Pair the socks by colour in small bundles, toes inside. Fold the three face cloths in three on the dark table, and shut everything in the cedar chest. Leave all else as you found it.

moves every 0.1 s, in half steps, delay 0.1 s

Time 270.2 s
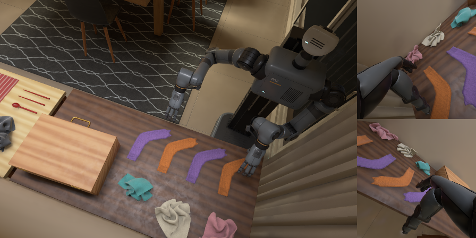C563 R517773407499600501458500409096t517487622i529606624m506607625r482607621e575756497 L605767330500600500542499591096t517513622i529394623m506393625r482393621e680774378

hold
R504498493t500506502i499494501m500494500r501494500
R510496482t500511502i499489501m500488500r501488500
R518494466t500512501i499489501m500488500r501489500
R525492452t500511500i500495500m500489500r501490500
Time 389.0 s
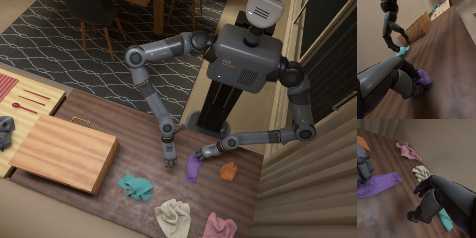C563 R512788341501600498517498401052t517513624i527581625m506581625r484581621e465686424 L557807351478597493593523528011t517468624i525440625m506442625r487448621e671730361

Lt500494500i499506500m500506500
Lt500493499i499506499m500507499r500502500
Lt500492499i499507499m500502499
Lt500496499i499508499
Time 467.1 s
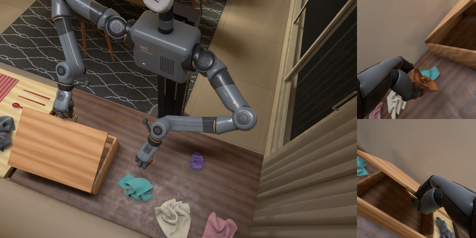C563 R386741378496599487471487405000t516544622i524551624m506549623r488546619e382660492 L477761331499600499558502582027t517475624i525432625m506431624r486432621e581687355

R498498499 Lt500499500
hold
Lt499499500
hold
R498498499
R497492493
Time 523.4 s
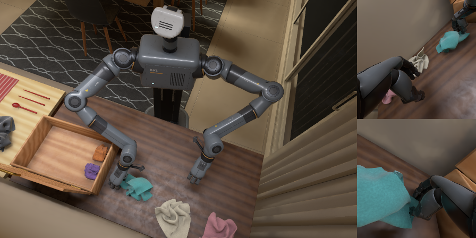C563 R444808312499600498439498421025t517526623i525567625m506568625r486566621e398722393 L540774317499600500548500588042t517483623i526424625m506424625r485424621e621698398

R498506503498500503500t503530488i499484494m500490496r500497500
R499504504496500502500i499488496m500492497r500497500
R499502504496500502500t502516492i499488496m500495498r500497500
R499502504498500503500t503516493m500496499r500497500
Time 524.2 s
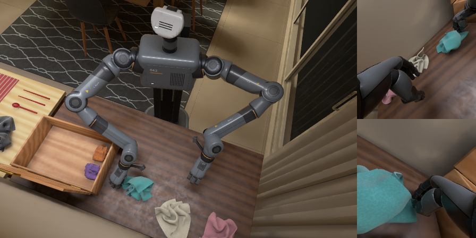C563 R444809312495600493439492421000t518544620i525559623m506558623r487557621e398723393 L540775317499600500548500588042t517483623i526424625m506424625r485424621e621698398

hold
Rt503520490i499483494m500493497r500498500
hold
Rt503521490m500493497
Ri499483493m500493497r500499500
hold
Rt503522490m500492497r500499500
R499502504t503522489r500499500
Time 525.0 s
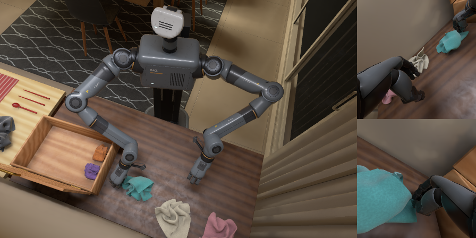C563 R444809312495600493439491421000t517544620i525558624m506557624r487553621e398723393 L540775317499600500548500588042t517483623i526424625m506424625r485424621e621698398

R501492503i499482493
R501480503r500499500e519494479
R503462502500498500500e513484480
R506448502500496500500t504523488i498482492m500491496r500499500e508478484
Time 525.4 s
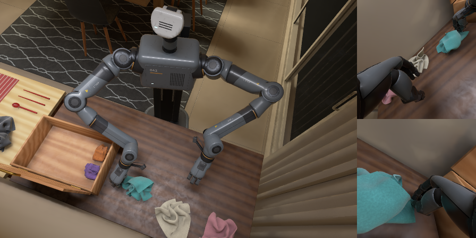C563 R444806312495600493439491421000t517544621i524558624m506557624r487552621e398722393 L540774317499600500548500588042t517483623i526424625m506424625r485424621e621698398

R511440502500494500500
R510434500499492502500
R513434499501492503500
R516434498499490502500
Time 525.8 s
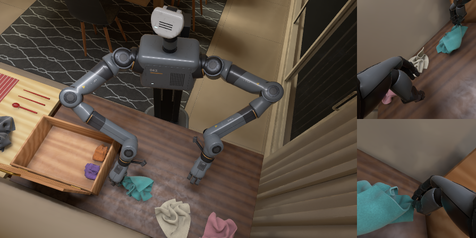C563 R447790311495600492444490418000t517543621i524558624m506556624r487552621e395714393 L540774317499600500548500588042t517483623i526424625m506424625r485424621e621698398

R517434500499490502500e511476483
R518434498498490503500e517476478
R519434496496488502500e517480478
R521434497496488502500e516480480
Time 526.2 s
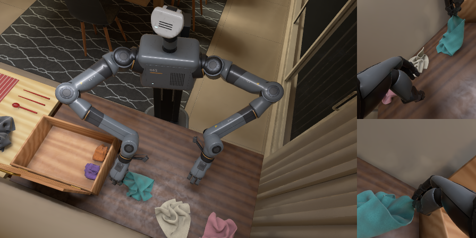C563 R451775309494599489451488414000t517544621i524558624m506556624r487552621e394707394 L540774317499600500548500588042t517483623i526424625m506424625r485424621e621698398

R521434497496488502500e517484478
R522434496495488504500e519482479
R521436497495488504500
R521434497496488502500
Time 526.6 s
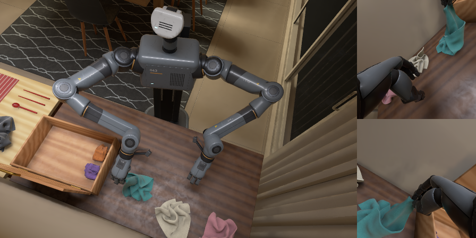C563 R455763308493599486458484411000t517544621i524558624m506556624r487552621e393702394 L540775317499600500548500588042t517483623i526424625m506424625r485424621e621698398

R520434499496488502500
R522434500494488501500
R523436501494490501500e519484479
R523436501494490501500e523482477
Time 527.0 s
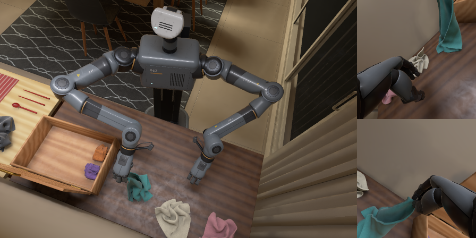C563 R460746307493598481467480408000t517544621i524558624m506556624r487552621e394695394 L540774317499600500548500588042t517483623i526424625m506424625r485424621e621698398

R523434501496488502500e522482478
R525434502496488502500e522484478
R524434504494490501500e522486478
R525434505493490500500e522488478
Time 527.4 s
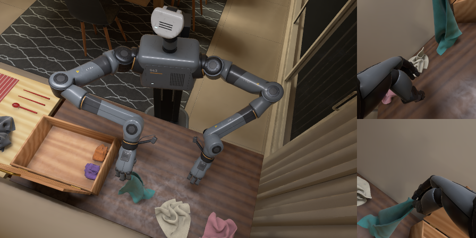C563 R465732306494597477475476406000t517544621i524558624m506556624r487552621e395690394 L540775317499600500548500588042t517483623i526424625m506424625r485424621e621698398

R525436505494488501500e522488478
R525436505494488501500e526488476
R523440506494490501500e525488478
R522448507494492501500
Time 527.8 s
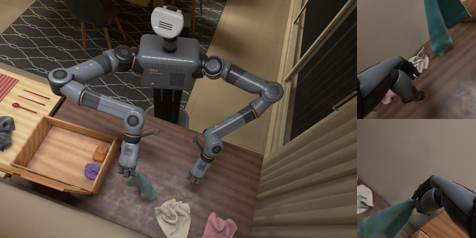C563 R470718306495596472484471406000t517544621i524558624m506556624r487552621e396685394 L540775317499600500548500588042t517483623i526424625m506424625r485424621e621698398

R515462506496494499500
R511476505497496501500
R505488503 L501502506
hold
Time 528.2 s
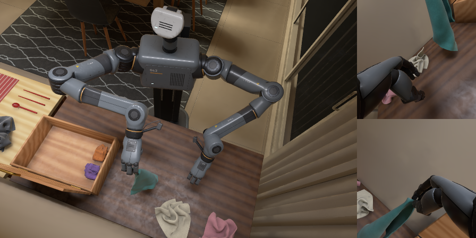C563 R472712307495595469487469406000t517544621i524558624m506556624r487552621e397683394 L540774317499600500548500588042t517483623i526424625m506424625r485424621e621698398

hold
hold
hold
hold
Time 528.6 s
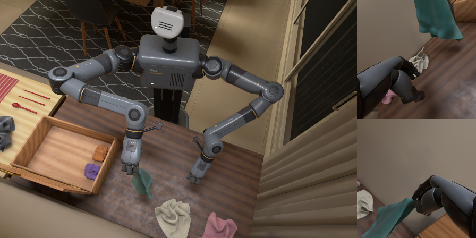C563 R472712306495595469487469406000t517544621i524558624m506556624r487552621e397683394 L540774317499600500548500588042t517483623i526424625m506424625r485424621e621698398

R501500506
hold
hold
R502500504
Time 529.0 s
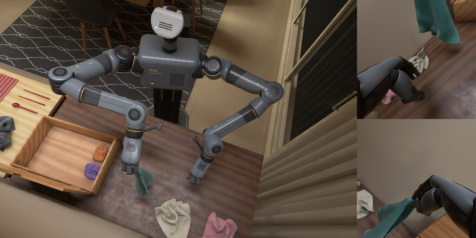C563 R472712307495595469487469406000t517544621i524558624m506556624r487552621e397683394 L540774317499600500548500588042t517483623i526424625m506424625r485424621e621698398

hold
hold
hold
hold
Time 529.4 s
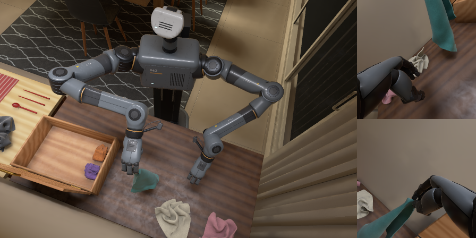C563 R473712307495595469487469406000t517544621i524558624m506556624r487552621e397683393 L540775317499600500548500588042t517483623i526424625m506424625r485424621e621698398

hold
hold
hold
hold
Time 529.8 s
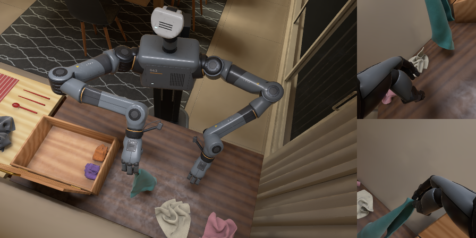C563 R473712307495595469487469406000t517544621i524558624m506556624r487552621e397683393 L540774317499600500548500588042t517483623i526424625m506424625r485424621e621698398

hold
hold
hold
hold
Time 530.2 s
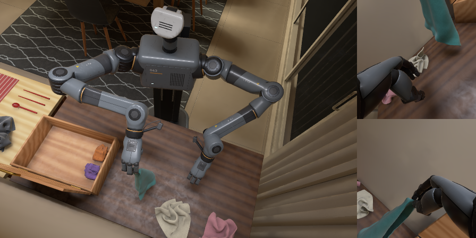C563 R473712307495595469487469406000t517544621i524558624m506556624r487552621e397683393 L540774317499600500548500588042t517483623i526424625m506424625r485424621e621698398

hold
hold
hold
hold
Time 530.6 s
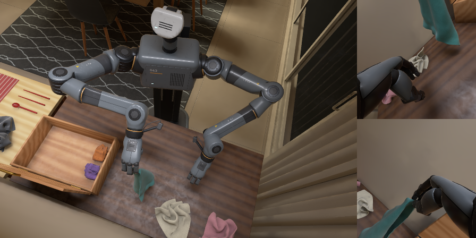C563 R473712307495595469487469406000t517544621i524558624m506556624r487552621e397683393 L540774317499600500548500588042t517483623i526424625m506424625r485424621e621698398

hold
hold
hold
hold
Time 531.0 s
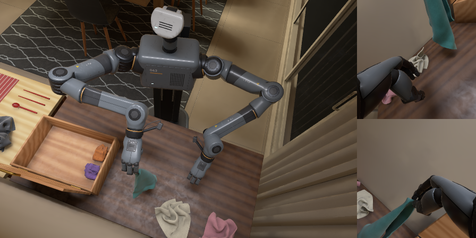C563 R473712307495595469487469406000t517544621i524558624m506556624r487552621e397683393 L540774317499600500548500588042t517483623i526424625m506424625r485424621e621698398

hold
hold
hold
hold
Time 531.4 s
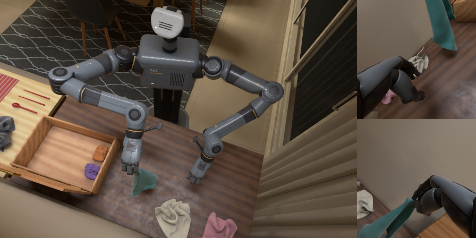C563 R473712307495595469487469406000t517544621i524558624m506556624r487552621e397683393 L540774317499600500548500588042t517483623i526424625m506424625r485424621e621698398

hold
hold
hold
hold
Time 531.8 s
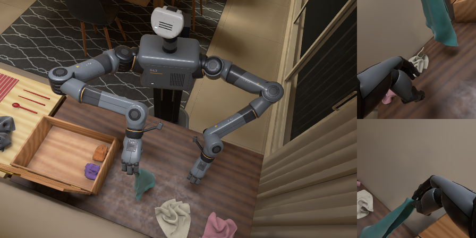C563 R473712307495595469487469406000t517544621i524558624m506556624r487552621e397683393 L540774317499600500548500588042t517483623i526424625m506424625r485424621e621698398

hold
hold
hold
hold
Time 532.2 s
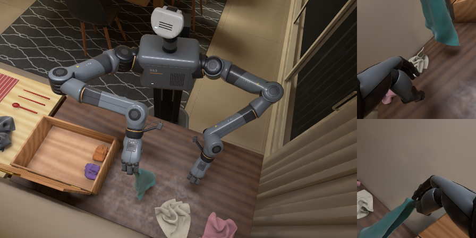C563 R473712307495595469487469406000t517544621i524558624m506556624r487552621e397683393 L540774317499600500548500588042t517483623i526424625m506424625r485424621e621698398

hold
hold
hold
hold
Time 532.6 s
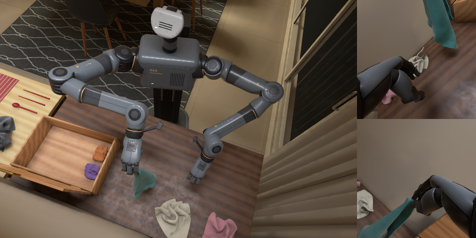C563 R473712307495595469487469406000t517544621i524558624m506556624r487552621e397683393 L540774317499600500548500588042t517483623i526424625m506424625r485424621e621698398

hold
hold
hold
hold
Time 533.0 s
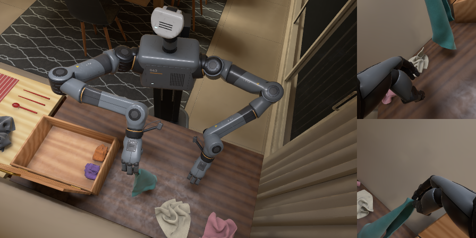C563 R473712307495595469487469406000t517544621i524558624m506556624r487552621e397683393 L540774317499600500548500588042t517483623i526424625m506424625r485424621e621698398

R504498505500504500500 L498500506502496501500t500499500i500502500m500502500r500502500
R506498506500508500500 L495498511504492505500t500497500m500501500r500503500
R507500507500514500500 L490492515505490511500t501487498i499507499m500504499
R508502506500518500500 L486490517507488514500t500498500i500501500m500501500
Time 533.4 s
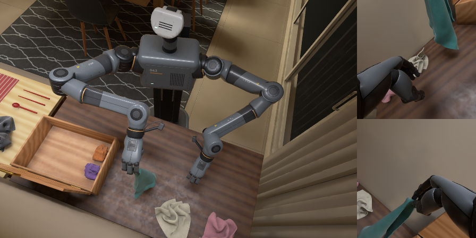C563 R473712307494595470483469407000t517544621i524558624m506556624r487552621e398683392 L539774318497600502544500590039t517481623i526426625m506425625r485426621e621698398

R510500507500522500500 L482488519508484517500t501490498i500506499m500504499
R510500507500524500500 L478488522508482520500t500504501i500498500m500500501
R511500505500522500500 L478488522508482520500
R511500505500522500500 L477488520507482519500
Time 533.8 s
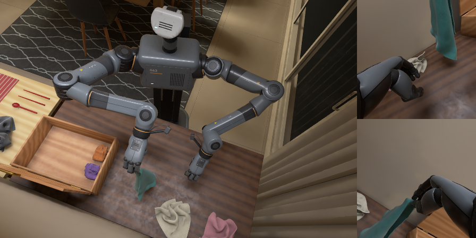C563 R475712307489595471466469411000t517544621i524558624m506556624r487552621e405682386 L533770322481598507532500595032t517477623i526429624m506427625r485427621e622699400

R510500507500522500500e545500465 L477490520505482521500
R509500508500520500500 L477490520505482521500
R508500506500520500500 L478492522505482521500
R508500506500518500500 L477492520504482519500
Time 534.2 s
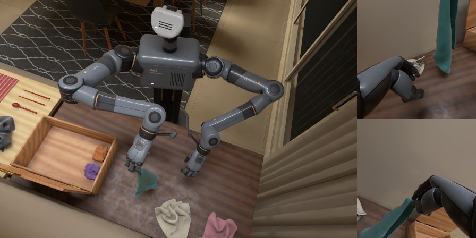C563 R476712308484595473452469418000t517544621i524558624m506556624r487552621e411681382 L527767325465593507518500598035t517479624i526427624m506427625r485427621e623701402

R508500506500516500500e540502476 L475492519503482521500
R507502507500516500500e537494481 L475494519503482521500
R507500507500514500500e536492483 L475496522503482521500
R507498507500512500500e536494483 L474496521500482522500
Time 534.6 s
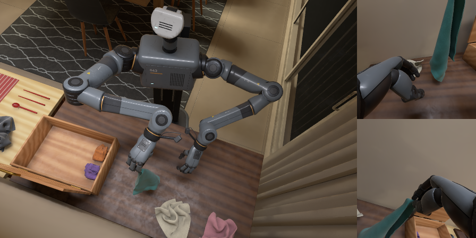C563 R477712308481595475443469424000t517544621i524557624m506556624r487552621e416678380 L521765328450587503505500600035t517479624i526427624m506427625r485427621e623705403

R506502506500512500500e534494485 L475500519500482522500
R505502503500510500500e532494485 L473502518500482522500e484546474
R505500503500510500500e531496487 L471500514498482521500
R504500505501510498500e531496487 L469502510498482521500
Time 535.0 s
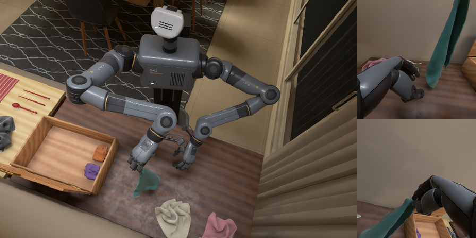C563 R478712308479595476438468428000t517544621i524557624m506556624r487552621e419676380 L515764331439579495493500600035t517479624i526427624m506427625r485427621e623711404

R506502506501508498500 L466502504498480521500
R506500506500508500500e529496489 L462500499497480519500
R504502505500508500500e531494490 L459500496497482519500
R504500505500508500500e528496490 L458502494495482521500
